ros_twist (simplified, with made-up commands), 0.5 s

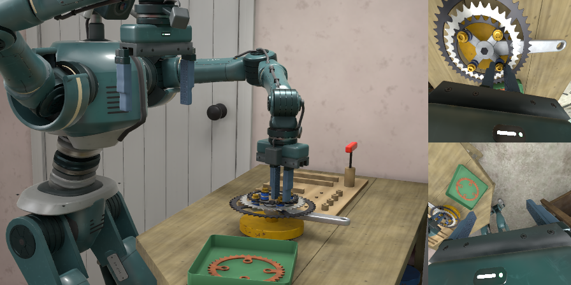R 436 -400 1206, 0 1 -100, -39 -92 0, 110. L 510 19 949, 0 0 -100, 96 -27 0, 20. Base. Camera 945 -1261 1339, -42 89 -20, 90 43 1

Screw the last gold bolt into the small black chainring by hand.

right_twist: {linear: {x: 0.000, y: 0.000, z: 0.000}, angular: {x: 0.00, y: 0.00, z: 0.00}}
right_gripper: {position: 0.110}
left_twist: {linear: {x: -0.001, y: -0.001, z: 0.000}, angular: {x: 0.00, y: 0.00, z: 0.65}}
left_gripper: {position: 0.020}
cmd_vel: {linear: {x: 0.000, y: 0.000}, angular: {z: 0.000}}
